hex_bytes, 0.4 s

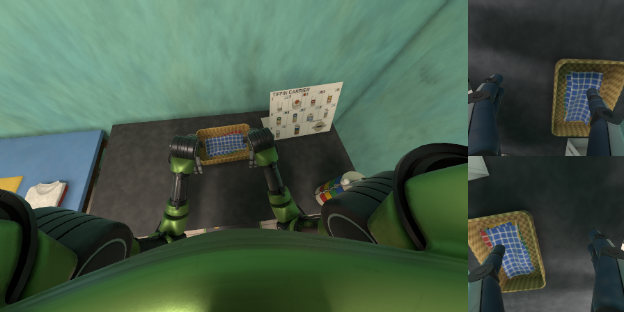R 83 679 348, 0 100 0, 9 0 -100, 126, tips 0 -75 145, 12 74 147, -12 74 147. L -170 679 319, 0 100 0, -9 0 100, 126, tips 0 75 146, 12 -74 147, -12 -74 146. Base. Camera 867, 0 90 43, 100 0 0

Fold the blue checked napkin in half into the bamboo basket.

done
